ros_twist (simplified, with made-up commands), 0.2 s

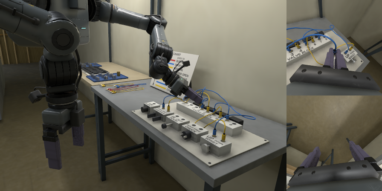R 261 -384 158, 0 0 -100, 0 100 0, 94. L 580 88 170, 83 0 -56, 0 -100 0, 11. Base. Camera 549 -805 456, -21 93 -30, 97 23 1

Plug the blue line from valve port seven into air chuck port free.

right_twist: {linear: {x: 0.000, y: 0.000, z: 0.000}, angular: {x: 0.00, y: 0.00, z: 0.00}}
right_gripper: {position: 0.094}
left_twist: {linear: {x: 0.034, y: -0.084, z: -0.151}, angular: {x: 0.00, y: -0.21, z: 0.17}}
left_gripper: {position: 0.000}
cmd_vel: {linear: {x: 0.000, y: 0.000}, angular: {z: 0.00}}
